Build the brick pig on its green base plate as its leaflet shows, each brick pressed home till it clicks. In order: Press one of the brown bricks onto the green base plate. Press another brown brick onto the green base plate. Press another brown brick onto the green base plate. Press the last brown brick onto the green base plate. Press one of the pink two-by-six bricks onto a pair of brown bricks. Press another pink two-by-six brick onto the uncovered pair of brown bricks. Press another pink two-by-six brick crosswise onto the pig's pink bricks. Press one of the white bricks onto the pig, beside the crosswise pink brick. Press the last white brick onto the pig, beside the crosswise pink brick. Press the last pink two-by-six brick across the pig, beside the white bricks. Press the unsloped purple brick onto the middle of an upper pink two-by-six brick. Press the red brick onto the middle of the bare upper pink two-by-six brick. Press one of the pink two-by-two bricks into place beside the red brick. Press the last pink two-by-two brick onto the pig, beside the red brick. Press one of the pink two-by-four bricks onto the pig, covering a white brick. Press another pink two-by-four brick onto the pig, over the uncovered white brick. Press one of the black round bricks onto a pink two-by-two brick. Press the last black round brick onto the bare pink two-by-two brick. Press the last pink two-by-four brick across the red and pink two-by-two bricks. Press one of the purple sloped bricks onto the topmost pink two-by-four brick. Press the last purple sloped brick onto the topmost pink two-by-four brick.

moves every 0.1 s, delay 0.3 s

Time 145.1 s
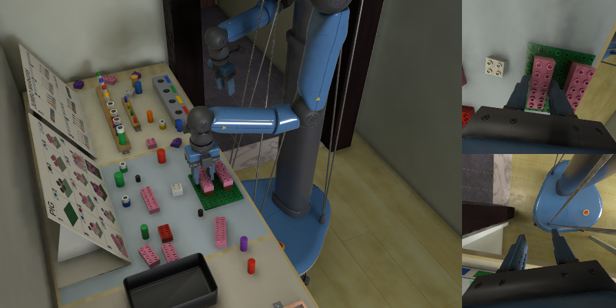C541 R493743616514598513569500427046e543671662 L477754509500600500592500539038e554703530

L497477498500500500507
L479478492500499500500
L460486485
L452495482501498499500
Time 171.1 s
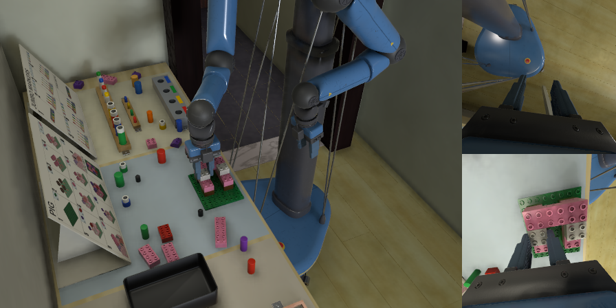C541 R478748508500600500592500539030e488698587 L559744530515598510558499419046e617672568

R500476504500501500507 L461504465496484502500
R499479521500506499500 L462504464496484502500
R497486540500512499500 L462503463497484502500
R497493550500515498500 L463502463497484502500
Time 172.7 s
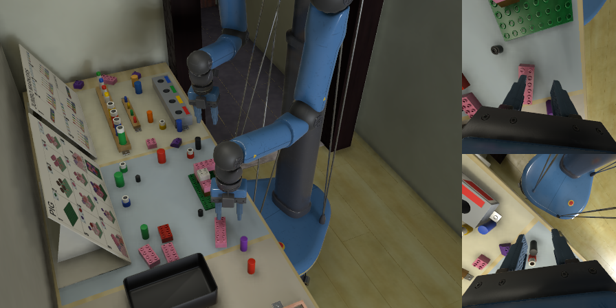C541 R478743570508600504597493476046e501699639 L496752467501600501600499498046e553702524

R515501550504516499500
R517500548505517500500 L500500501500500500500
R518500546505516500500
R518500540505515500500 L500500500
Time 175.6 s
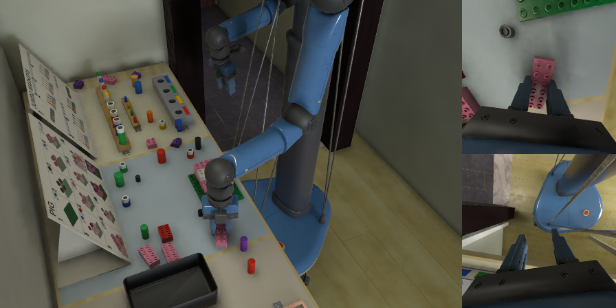C541 R494743617514598513569500427046e545670661 L492759462500600500600500506030e548701519

L499486521500519500500
L499488520500519500500
L499489520500519499500
L499490521500519499500
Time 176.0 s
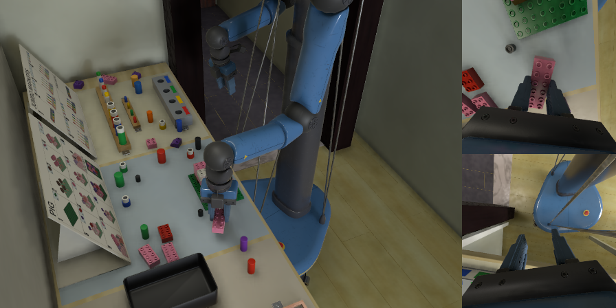C541 R494743617514598513569500427046e545670661 L491750468500600500599500487030e549701522

L499491521500518500500
L500492521500518500500
L500492521500519500500
L500493521501519500500
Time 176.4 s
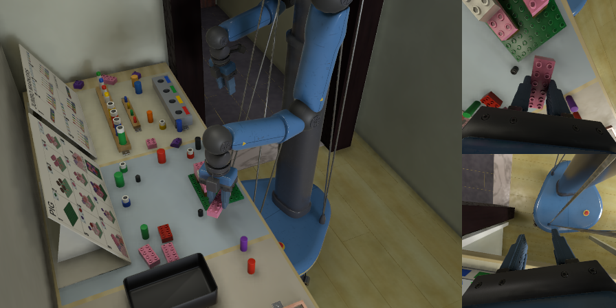C541 R494743617514598513569500427046e545670661 L490745477501600499591499459030e552702525

L499493521501518500500
L499494522500518500500
L499496523500518500500
L498498523501517500500
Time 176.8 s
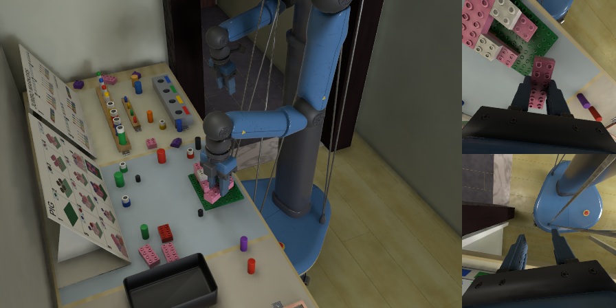C541 R494743617514598513569500427046e545670661 L490741486500600499576499435030e555702528

L498501523501516500500
L498503520500513500500
L497504517500510500500
L497503512501507500500
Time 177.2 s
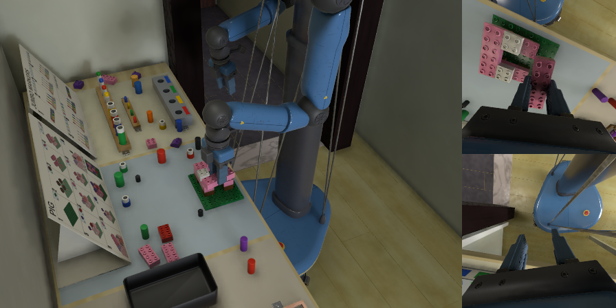C541 R494743617514598513569500427046e545670661 L489739496500600499555499417030e558702530

L499502507501504500500
L500501503
hold
L500500500
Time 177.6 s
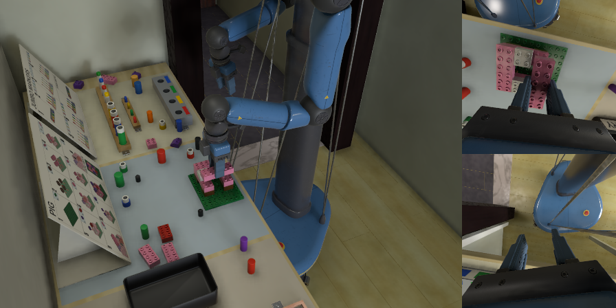C541 R494743617514598513569500427046e545670661 L488741504500600499541499409030e560702531

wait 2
L500502500
L500505500
L501508500
L500510500
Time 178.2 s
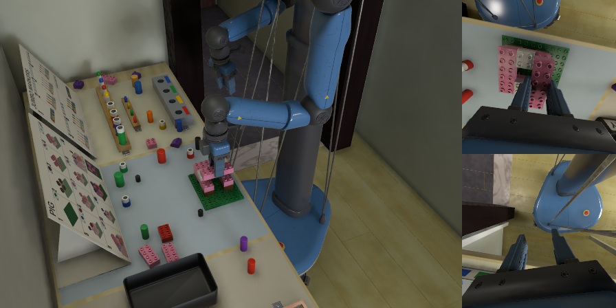C541 R494743617514598513569500427046e545670661 L488741505500600500540500408030e561702531

L500510500
L500509500
L500507500
L500505501
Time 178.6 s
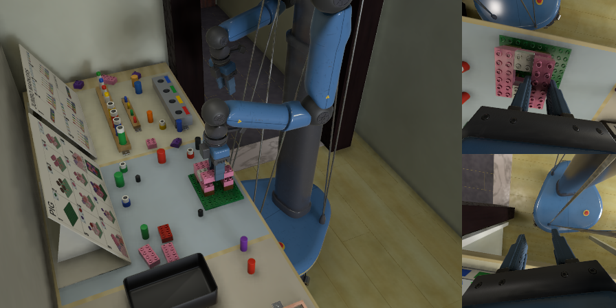C541 R494743617514598513569500427046e545670661 L488745505500600500540500408030e561702532

L500504501
L500505500
L500507500
L500510499
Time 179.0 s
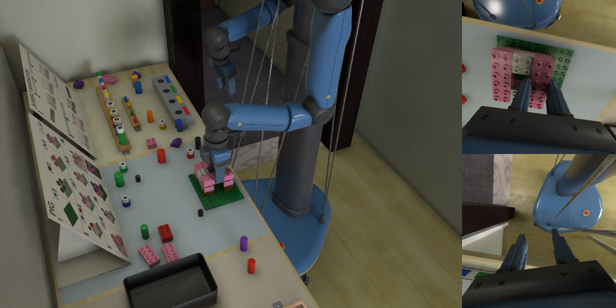C541 R494743617514598513569500427046e545670661 L488748505500600500540500408030e562702532

L500514499
L500515499
L500515499
hold
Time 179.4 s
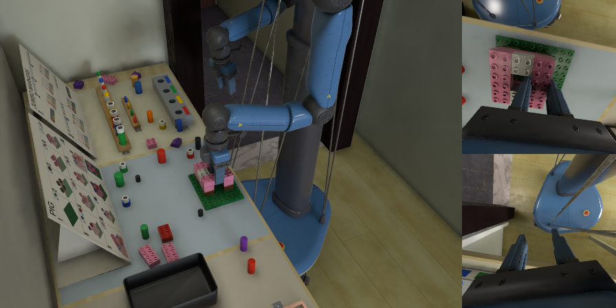C541 R494743618514598513569500427046e545670661 L488749505500600500540500408030e562702532

hold
L500508499500500500510
L500503500500500500508
L500501500
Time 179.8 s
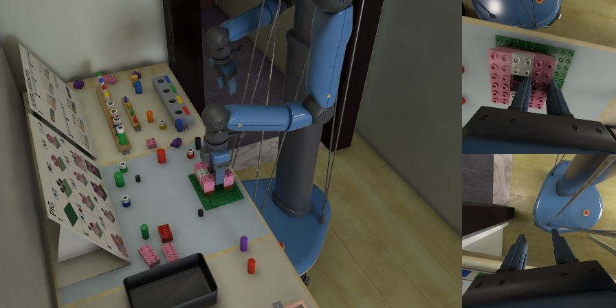C541 R494744618514598513569500427046e545670661 L488749505500600500540500408030e562702532

hold
hold
L500497500
L500487500
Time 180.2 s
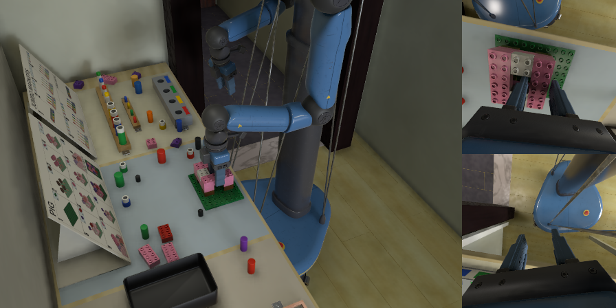C541 R494743617514598513569500427046e545670661 L488750505500600500540500408040e562703532

L499476498500500500507
L495473489500496501500
L491478481500493501500
L491488481500493501500
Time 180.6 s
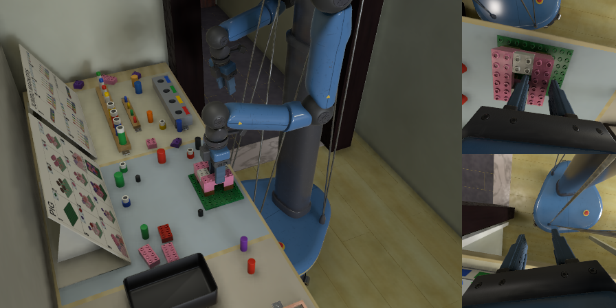C541 R494743617514598513569500427046e545670661 L488746505500600500540500408038e562702532

L493496484500494501500
L497500491
hold
L500500500
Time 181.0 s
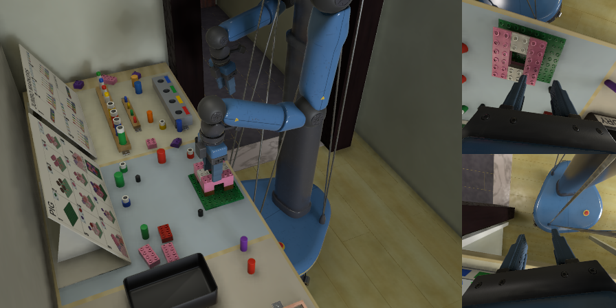C541 R494743617514598513569500427046e545670661 L485738498498600500548501412045e556702530

hold
hold
hold
B498499496
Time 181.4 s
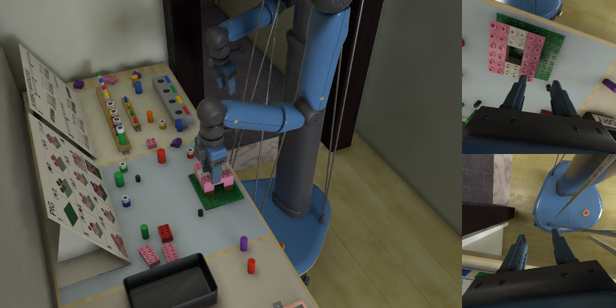C541 R494743617514598513569500427046e545670661 L484738496498600499549501413045e555702529

B492497483
B484494466
B477492451
B472491441
B470490436
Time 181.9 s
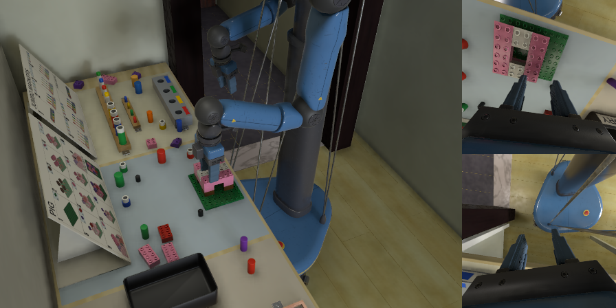C541 R496743620515598513566500425046e548670662 L482739499498600500546501411045e554702530

B471490438
B475492445
B481494458
B489496474
